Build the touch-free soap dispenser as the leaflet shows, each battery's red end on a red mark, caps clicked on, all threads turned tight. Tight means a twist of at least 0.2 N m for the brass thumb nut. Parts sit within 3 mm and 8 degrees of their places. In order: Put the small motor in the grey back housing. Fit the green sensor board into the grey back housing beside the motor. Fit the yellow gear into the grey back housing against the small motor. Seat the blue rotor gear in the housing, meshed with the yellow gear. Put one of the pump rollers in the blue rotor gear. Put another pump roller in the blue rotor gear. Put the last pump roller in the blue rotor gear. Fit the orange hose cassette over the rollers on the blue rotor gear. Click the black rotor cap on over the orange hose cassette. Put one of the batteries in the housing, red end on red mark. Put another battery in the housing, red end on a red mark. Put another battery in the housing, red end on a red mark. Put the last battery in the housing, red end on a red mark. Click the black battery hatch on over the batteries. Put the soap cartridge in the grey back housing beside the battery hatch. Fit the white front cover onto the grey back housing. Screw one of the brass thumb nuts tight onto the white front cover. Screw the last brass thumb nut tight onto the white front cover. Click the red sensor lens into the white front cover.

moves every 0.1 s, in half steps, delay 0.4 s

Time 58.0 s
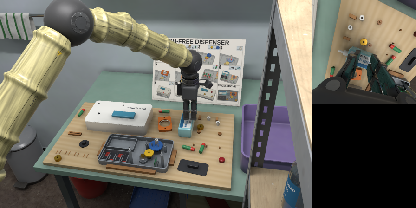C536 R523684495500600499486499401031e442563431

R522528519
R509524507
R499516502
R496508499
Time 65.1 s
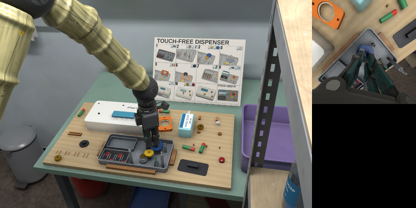C536 R479687462501600500529500404014e427532410

R603502555501444498500
R602502552501442498500
R603502555502440499500
R605506555502438499500
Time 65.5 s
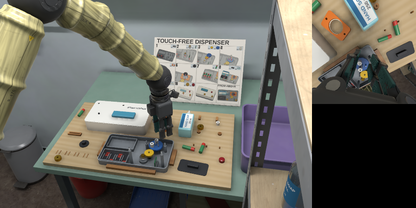C536 R496683471500600500553500415031e441540409

R605508553501442498500
R601508554501446498500
R590512549502456499500
R576518541502466499500
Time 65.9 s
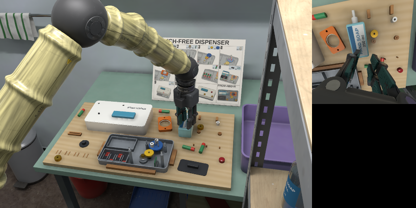C536 R519684483500600500585500447031e459557408

R551524527503478497500
R526528518503488497500
R506522508
R494514505501498498500
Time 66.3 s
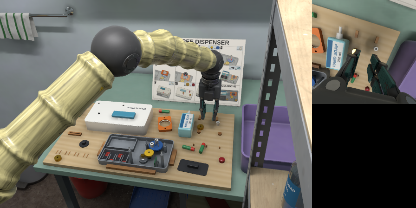C536 R541687493500600499598500481031e471578413

R489504501
hold
R490494499
hold
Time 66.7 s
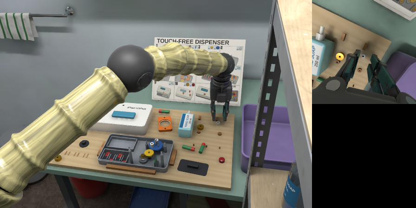C536 R548693496500600500599500489031e472584415

hold
hold
hold
hold
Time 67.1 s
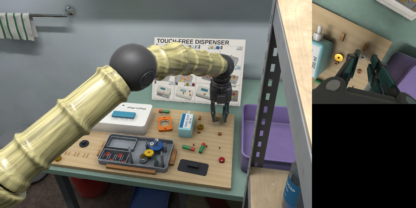C536 R548693496501600500599499490031e471582415

R500504500
hold
R504508499
R507510498
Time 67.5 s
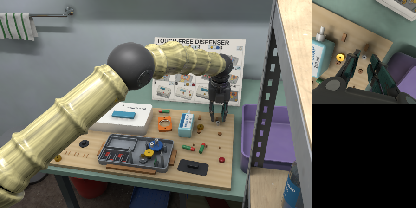C536 R547693497501600500599499490031e471582415

R507510498
hold
hold
hold
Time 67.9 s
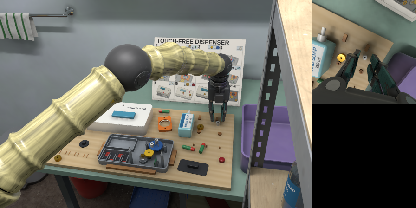C536 R546693497501600499599499490031e472585415

hold
hold
hold
hold
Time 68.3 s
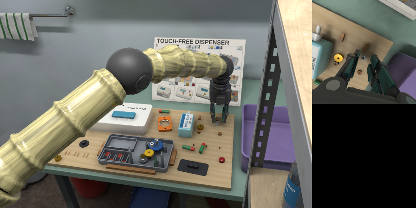C536 R548695497501600499599499490031e473586415

hold
R492494500
R490492499
R490492499
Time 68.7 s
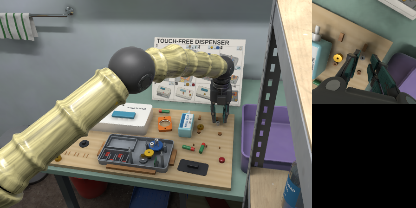C536 R548695497501600500599499490031e472584415

R492494498
R494498498
hold
hold
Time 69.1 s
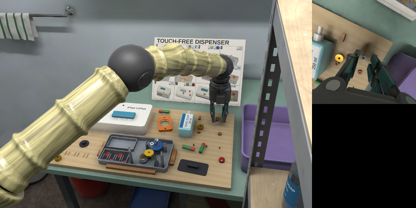C536 R547693497501600500599499490031e471582415

hold
R505520497
R509536496500502500500
R509536498
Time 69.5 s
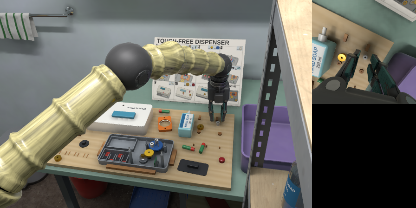C536 R546692497501600500599499490031e471583415

R502526499
R498510499
hold
hold
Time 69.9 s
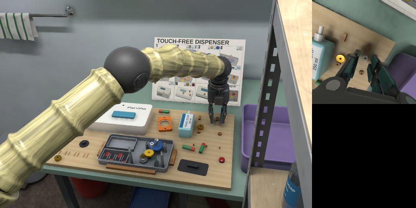C536 R547697496501600499599499489031e473588416

hold
hold
R492494500500500500469
hold
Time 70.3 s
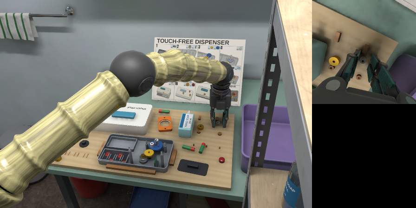C536 R548701496501600499599499489031e472587416

hold
R496500499
hold
hold
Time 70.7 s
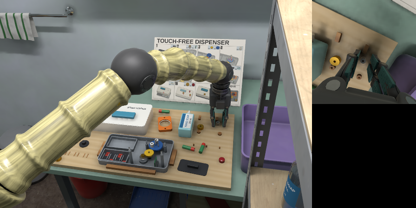C536 R547700496501600500599499489021e472586416

hold
hold
hold
hold
